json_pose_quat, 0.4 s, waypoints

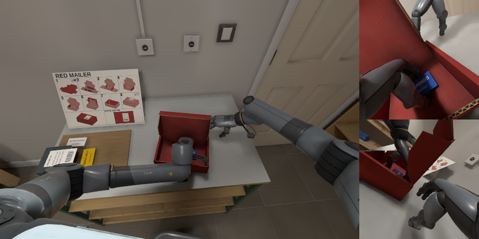R 615 -93 855, 2 26 -96, 8 96 26, 62, tips 17 8 124, 27 86 125, 6 86 125, -16 86 121. L 500 27 819, 0 -1 -100, -100 -2 0, 54, tips 17 -12 124, 27 -83 125, 6 -82 124, -16 -82 121. Base. Head 9 50. Camera 126 11 1515, 64 10 -76, 15 -99 0
{"right": {"position": [0.615, -0.093, 0.855], "rotation": [0.005, 0.040, 0.990, 0.133], "gripper": 0.062, "thumb": [0.017, 0.008, 0.124], "index": [0.027, 0.086, 0.125], "middle": [0.006, 0.086, 0.125], "ring": [-0.016, 0.086, 0.121]}, "left": {"position": [0.500, 0.027, 0.819], "rotation": [0.003, 0.715, -0.699, 0.001], "gripper": 0.054, "thumb": [0.017, -0.012, 0.124], "index": [0.027, -0.083, 0.125], "middle": [0.006, -0.082, 0.124], "ring": [-0.016, -0.082, 0.121]}, "base": [0.000, 0.000, 0.000], "head": [0.149, 0.871]}

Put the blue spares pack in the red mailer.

{"right": {"index": [0.028, 0.086, 0.125], "ring": [-0.017, 0.086, 0.121]}, "left": {"position": [0.495, 0.028, 0.853], "gripper": 0.056, "thumb": [0.017, -0.011, 0.124], "ring": [-0.015, -0.083, 0.121]}, "head": [0.147, 0.871]}
